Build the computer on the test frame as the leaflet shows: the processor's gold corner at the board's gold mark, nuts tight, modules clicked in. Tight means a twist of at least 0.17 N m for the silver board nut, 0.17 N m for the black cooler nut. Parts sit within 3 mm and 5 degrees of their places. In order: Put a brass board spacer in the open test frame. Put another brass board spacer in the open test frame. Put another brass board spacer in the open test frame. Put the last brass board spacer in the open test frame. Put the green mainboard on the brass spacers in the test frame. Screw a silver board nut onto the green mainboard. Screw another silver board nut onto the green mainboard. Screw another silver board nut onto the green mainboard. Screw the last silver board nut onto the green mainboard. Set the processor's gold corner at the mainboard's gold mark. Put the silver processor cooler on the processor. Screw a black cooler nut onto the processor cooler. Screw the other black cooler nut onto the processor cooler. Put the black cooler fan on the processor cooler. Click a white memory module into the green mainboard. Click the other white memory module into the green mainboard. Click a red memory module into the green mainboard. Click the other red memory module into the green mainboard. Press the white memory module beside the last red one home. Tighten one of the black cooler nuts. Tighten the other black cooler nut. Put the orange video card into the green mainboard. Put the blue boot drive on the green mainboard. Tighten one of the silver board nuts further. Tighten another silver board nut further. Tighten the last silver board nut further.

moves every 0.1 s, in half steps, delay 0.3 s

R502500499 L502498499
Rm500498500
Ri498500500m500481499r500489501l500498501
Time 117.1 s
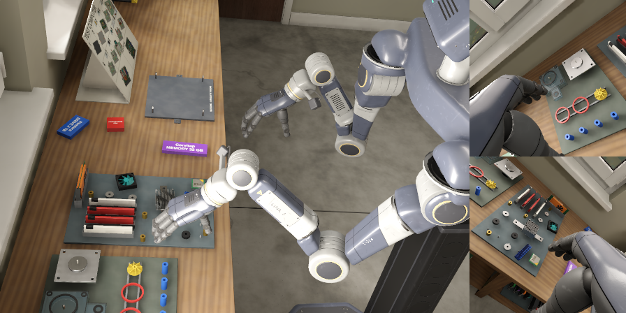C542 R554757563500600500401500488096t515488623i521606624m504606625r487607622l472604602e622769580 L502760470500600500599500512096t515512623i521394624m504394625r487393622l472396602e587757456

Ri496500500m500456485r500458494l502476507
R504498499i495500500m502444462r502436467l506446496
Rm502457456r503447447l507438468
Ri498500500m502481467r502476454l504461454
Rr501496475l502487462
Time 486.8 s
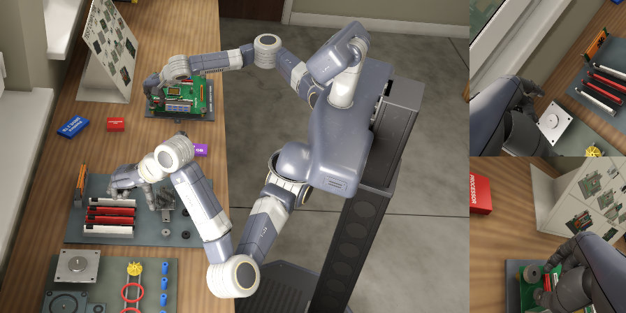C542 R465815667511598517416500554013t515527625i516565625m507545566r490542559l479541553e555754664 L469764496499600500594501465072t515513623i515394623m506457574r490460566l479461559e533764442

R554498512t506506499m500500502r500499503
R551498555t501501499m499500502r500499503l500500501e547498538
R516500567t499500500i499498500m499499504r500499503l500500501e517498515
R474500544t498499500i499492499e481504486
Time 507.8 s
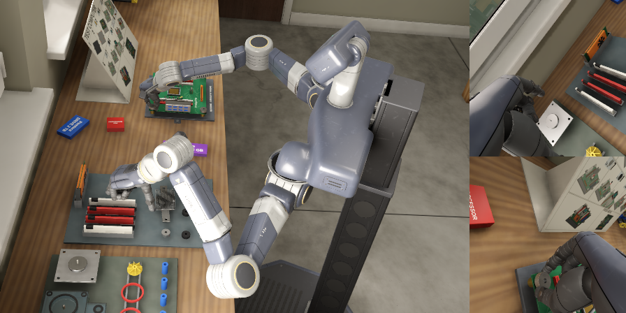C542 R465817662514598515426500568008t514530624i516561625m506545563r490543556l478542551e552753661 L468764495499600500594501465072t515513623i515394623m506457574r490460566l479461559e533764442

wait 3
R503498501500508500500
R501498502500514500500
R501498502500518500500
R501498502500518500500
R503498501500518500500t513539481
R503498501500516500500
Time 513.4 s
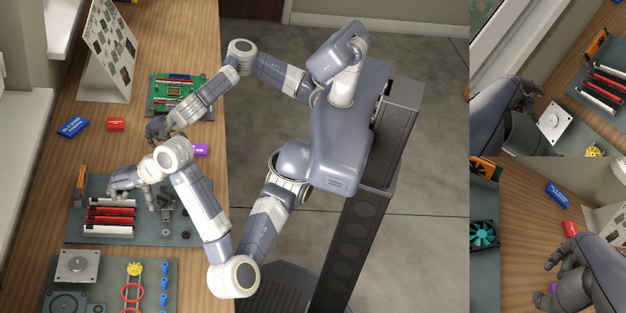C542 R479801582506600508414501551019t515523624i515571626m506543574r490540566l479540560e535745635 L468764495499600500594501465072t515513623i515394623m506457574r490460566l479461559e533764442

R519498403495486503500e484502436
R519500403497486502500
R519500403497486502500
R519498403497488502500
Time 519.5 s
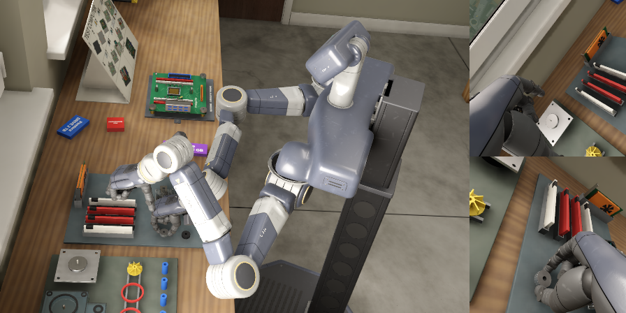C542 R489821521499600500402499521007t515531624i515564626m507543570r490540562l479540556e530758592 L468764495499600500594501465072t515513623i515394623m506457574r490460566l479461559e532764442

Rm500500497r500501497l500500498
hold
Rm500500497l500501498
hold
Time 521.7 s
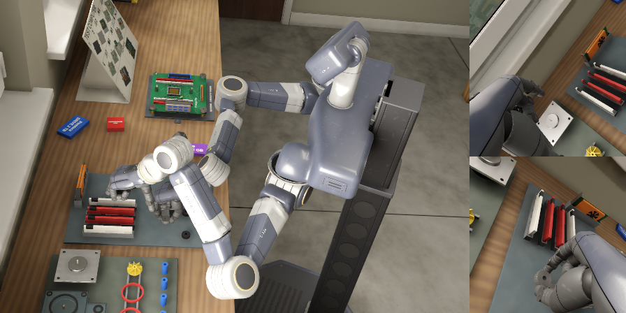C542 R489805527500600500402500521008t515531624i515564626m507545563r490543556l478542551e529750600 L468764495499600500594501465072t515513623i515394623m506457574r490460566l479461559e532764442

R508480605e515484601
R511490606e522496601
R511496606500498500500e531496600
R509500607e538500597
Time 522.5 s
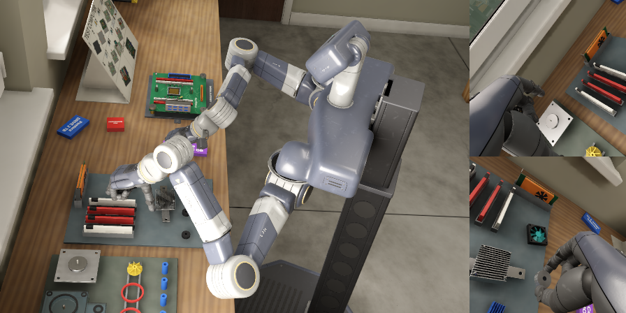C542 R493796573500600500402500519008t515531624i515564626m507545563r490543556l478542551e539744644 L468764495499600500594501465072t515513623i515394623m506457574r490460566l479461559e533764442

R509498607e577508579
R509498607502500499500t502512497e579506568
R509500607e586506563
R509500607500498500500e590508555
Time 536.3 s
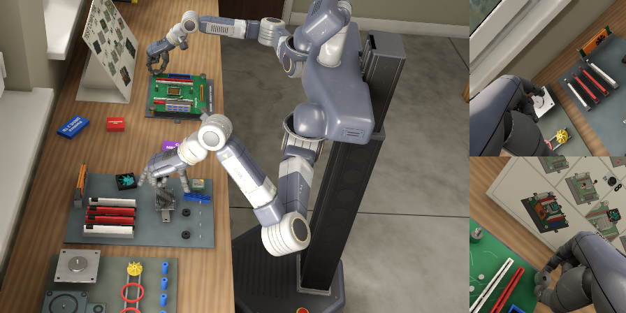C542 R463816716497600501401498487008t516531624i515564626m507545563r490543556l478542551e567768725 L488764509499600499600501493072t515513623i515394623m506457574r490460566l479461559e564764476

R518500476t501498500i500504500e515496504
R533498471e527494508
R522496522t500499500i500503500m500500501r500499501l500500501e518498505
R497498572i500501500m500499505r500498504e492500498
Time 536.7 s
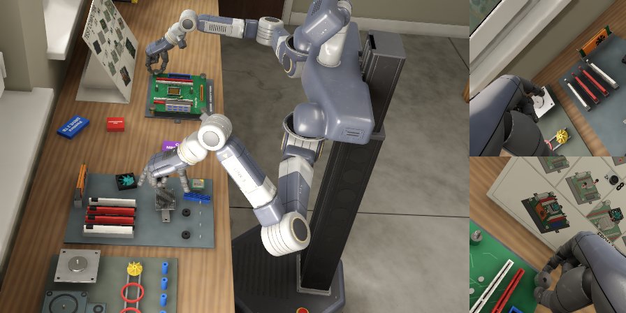C542 R463816715500600500401500487012t515529624i515566626m507545563r490543556l478542551e567767725 L487764509499600499600500493072t515513623i515394623m506457574r490460566l479461559e564764476

R464502565t499500500r500499504
R445502515i499493499m500499505l500499501
R463500452t500499500m500499505r500500503l501497503
R500496418m500500502r500500503l500499503e496492501
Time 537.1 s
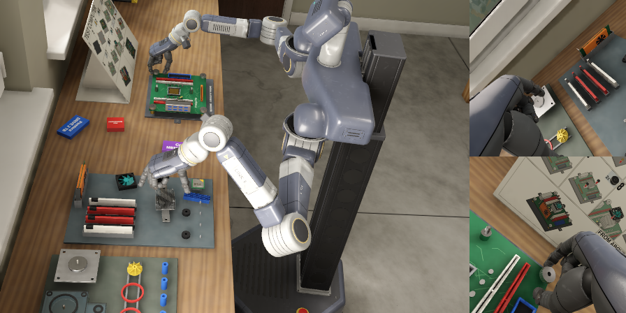C542 R464816721500600500401500487015t516527624i515571626m507544566r490542558l478542552e566767724 L488764509499600500600501493072t515513623i515394623m506457574r490460566l479461559e564764476

R539496436m499500502r500500502l500499503e532494512
R558496475t514507501m499500502r500500502l500500502
R540498545t505505500r500500502
R504500582t500502500m500500502l501500502
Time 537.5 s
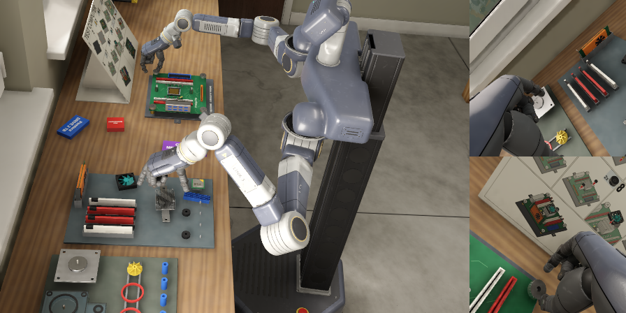C542 R460816712500600500401500487022t507519624i515568626m507544570r490542562l478540555e565766724 L487764510499600499600500492072t515513623i515394623m506457574r490460566l479461559e564764476

R466502564t499500500m500500502r500500502e460494491
R446502517i500493499r500499501
R463500452r500499501l500500502
R499498416i500499500r500499501
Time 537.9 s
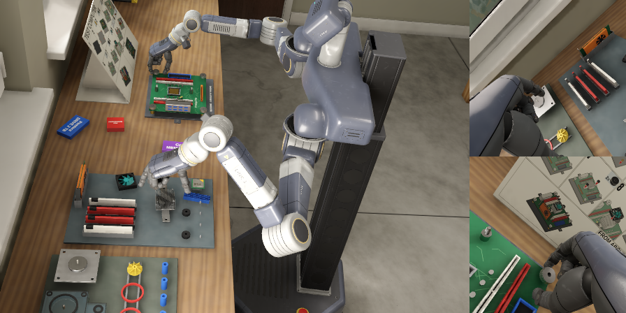C542 R464816720500600500401500487015t516527625i515570626m506543572r490542564l479539557e566767724 L488764509499600500600501493072t515513623i515394623m506457574r490460566l479461559e564764476

R539496436e531498510
R558496475t514508500e552498516
R540498545e536502510
R504500582t501502500e502506499
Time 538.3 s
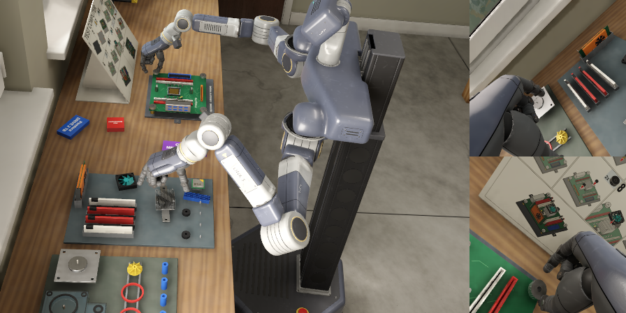C542 R460816712500600500401500487022t507518625i515567626m506543573r490541565l479539559e565766724 L487764510499600499600500493072t515513623i515394623m506457574r490460566l479461559e564764476

R466502564t499500500e462500490
R448504516i500493499m500500501
R465498451i500498500
R500496418
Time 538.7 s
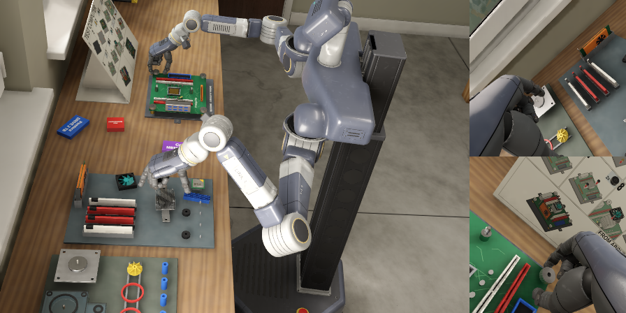C542 R464816720500600500401500487015t516527624i515570626m506543574r490541566l478539559e566766724 L488764509499600500600501493072t515513623i515394623m506457574r490460566l479461559e564764476

R539496436e529492512
R557496477t513509500
R538498547t505505499
R504500582t501502500
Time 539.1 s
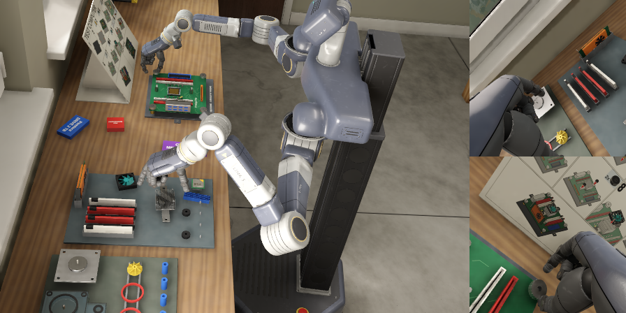C542 R460816712500600500401500487021t508519625i515567626m506543574r490541566l478539559e565765725 L487764510499600499600501493072t515513623i515394623m506457574r490460566l479461559e564764476

R467502563t499500500i499498499
R447504514i499493498e441490484
R465500451i500499499
R500496418
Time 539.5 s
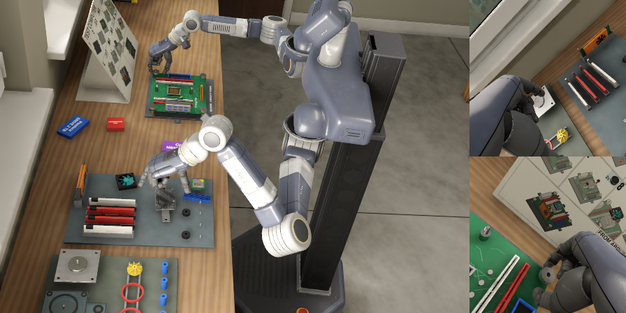C542 R464816721500600500401500487015t516527624i515570626m506543574r490541566l478539559e566767724 L488764509499600500600501493072t515513623i515394623m506457574r490460566l479461559e564764476

R539496436
R558496475t514508500
R540498545e536500510
R504500582t501501500
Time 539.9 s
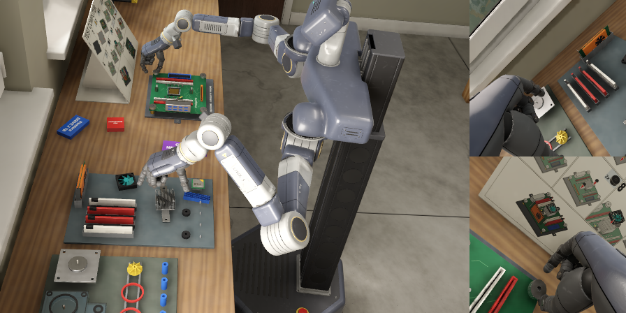C542 R460817712500600500401500487022t507518624i515567625m506543574r490541566l478539559e565765724 L487764510499600499600500492072t515513623i515394623m506457574r490460566l479461559e564764476

R466502564t499500500
R447502514i499493499
R464498450t499500500i500498500e462490490
R500496418e496490501
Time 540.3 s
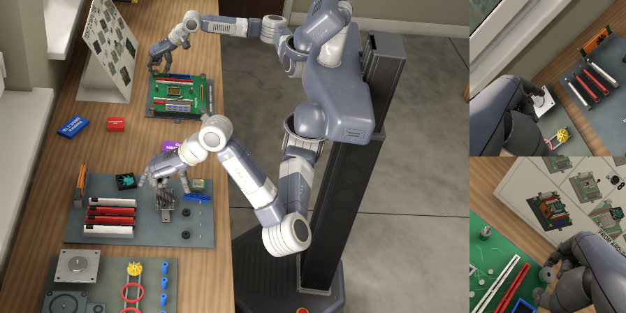C542 R464816721500600500401500487015t516526624i515570625m506543574r490541566l478539559e566766724 L488764509499600500600501493072t515513623i515394623m506457574r490460566l479461559e564764476

R540496437e531498510
R560496474t514508501e553504515
R539500544e536502510
R503500580t501501500
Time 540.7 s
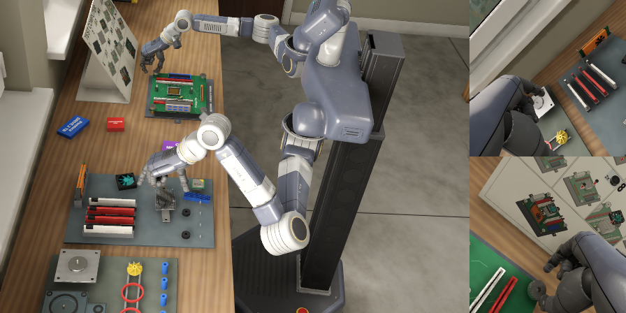C542 R460817712500600500401500487022t506518624i515567625m506543574r490541566l478539559e565765725 L487764510499600499600500492072t515513623i515394623m506457574r490460566l479461559e564764476

R466500564
R448502516i499493499
R465500451i499498500
R500496418e496488501
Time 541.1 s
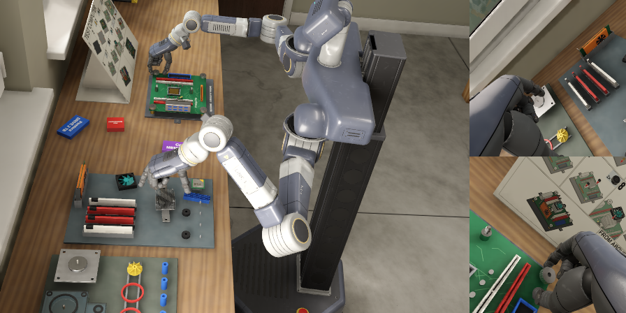C542 R464816720500600500401500487015t516527625i515570626m506543574r490541566l478539559e566766725 L488764509499600500600501493072t515513623i515394623m506457574r490460566l479461559e564764476

R539496436e529490512
R557496477t512509500e551502514
R538500547e537508509
R504500582t501501500e500506500
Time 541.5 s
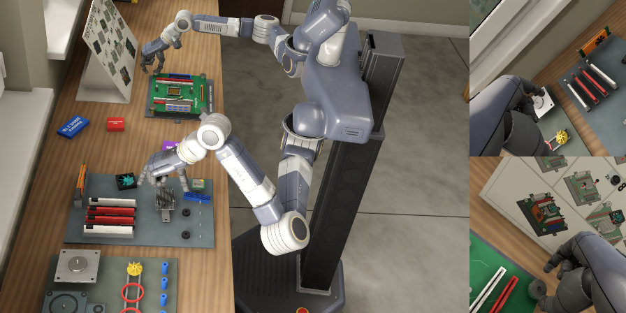C542 R460817712500600500401500487021t508519625i515567626m506543574r490541566l478539559e565764725 L487764510499600499600501493072t515513623i515394623m506457574r490460566l479461559e564764476

R466502564i500498499e462500490
R447502514t499499500i500494499
R465498451
R502498417
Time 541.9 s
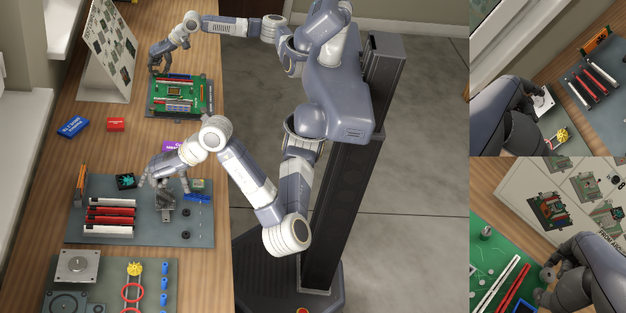C542 R464816721500600500401500487015t516527624i515570626m506543574r490541566l478539559e566765725 L488764509499600500600501493072t515513623i515394623m506457574r490460566l479461559e564764476

R539496436e532492512
R558496475t514508501
R540498545t507506500
R504502582t501502500
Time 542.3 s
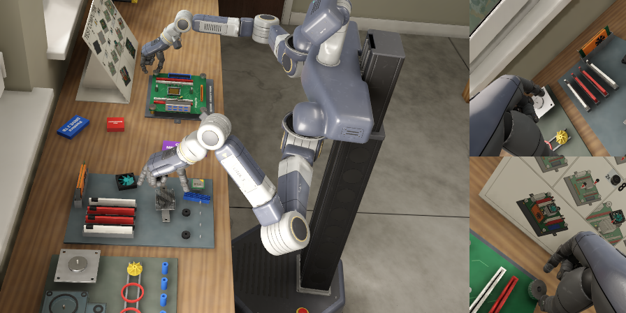C542 R460817712500600500401500487022t506518624i515567626m506543574r490541566l478539559e565764725 L487764510499600499600500493072t515513623i515394623m506457574r490460566l479461559e564764476

R466502564e462500490
R448502516t498499500e441490484
R463498452e459490489
R498498422e493490500
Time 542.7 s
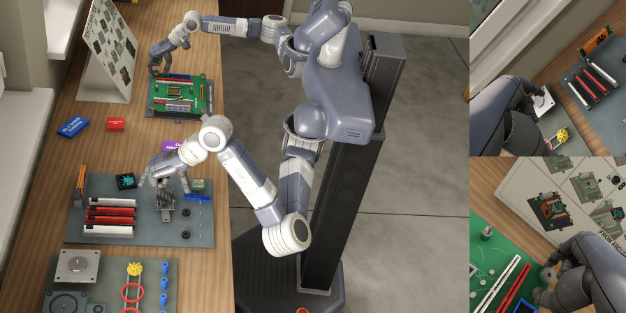C542 R464817720500600500401500487014t516527625i515570626m506543574r490541566l478539559e566765725 L488764509499600500600501493072t515513623i515394623m506457574r490460566l479461559e564764476

R522496457t505501500e516498506
R527496504t515506501e523506506
R518498519t512510499
R507500510
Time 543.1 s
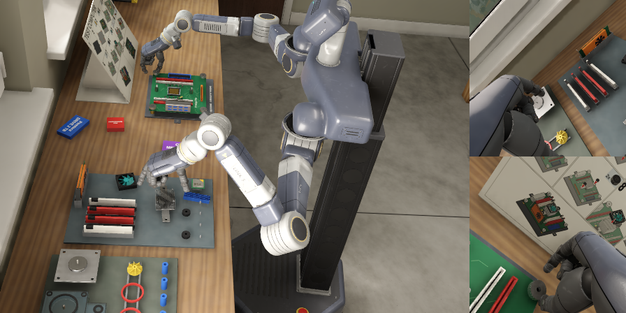C542 R460817714500600501401500487022t502518624i515567626m506543574r490541566l478539559e563764724 L487764510499600499600501492072t515513623i515394623m506457574r490460566l479461559e564764476

Rt501502500
Rt499501500
hold
Rt498502500
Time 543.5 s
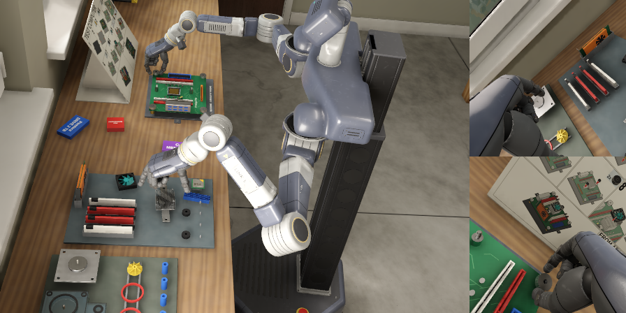C542 R462817716500600500401500487014t518526624i515567626m506543574r490541566l478539559e565764725 L487764509499600499600501493072t515513623i515394623m506457574r490460566l479461559e564764476

hold
Rt498502499
hold
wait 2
R520498479
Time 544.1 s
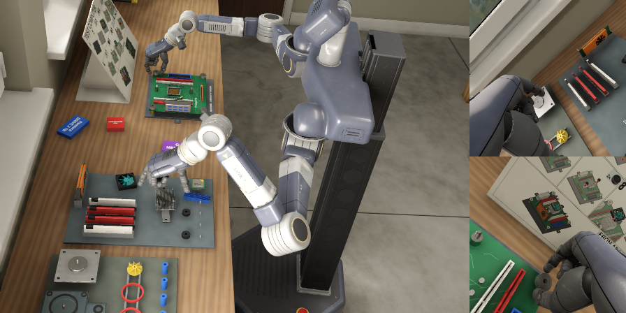C542 R462817716500600500401500487014t515526624i515567626m506543574r490541566l478539559e565764725 L487764509499600499600501493072t515513623i515394623m506457574r490460566l479461559e564764476

R535498469
R524498518t500500501
R499500570t500499501
R464500565e462498490
R447502518e441490484
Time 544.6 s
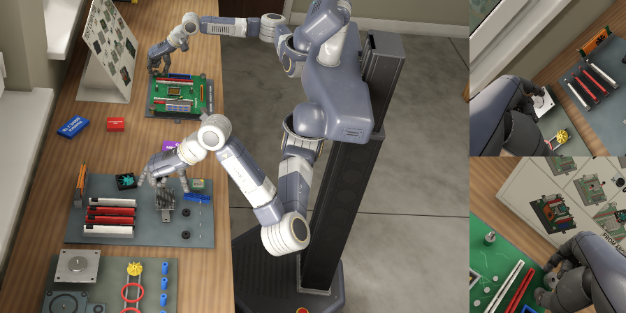C542 R466817712499600500401500487013t515528624i515567626m506543574r490541566l478539559e570765726 L487764509499600499600501493072t515513623i515394623m506457574r490460566l479461559e564764476

R463498452e459490489
R500498418e496490501
R540496437t505501500
R558496475t516506500
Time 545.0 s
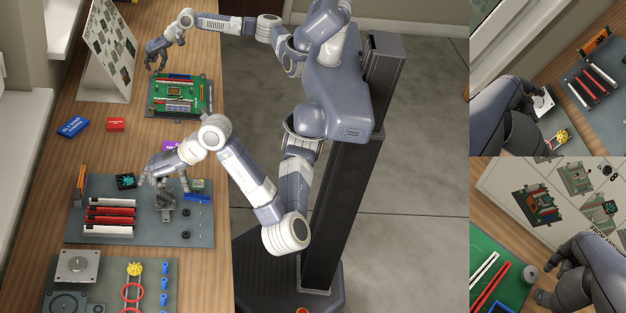C542 R458817720500600500401500487014t514527625i515567626m506543574r490541566l478539559e561764724 L487764510499600499600500493072t515513623i515394623m506457574r490460566l479461559e564764476

R539500544t507505499
R504502582t501501500e500504500
R466502564
R447500518
